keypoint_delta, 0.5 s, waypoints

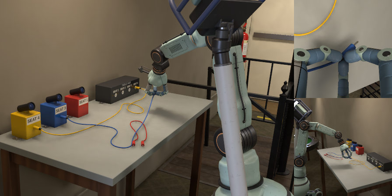R 61 427 1580, -6 86 51, 82 -25 51, 6, tips 0 -10 132, 10 6 130, -9 6 132. Base. Camera 1336, 1 27 96, 100 -5 0

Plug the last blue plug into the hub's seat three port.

R510502608452495481428497487t500503498i499499499m503497497 B500500500
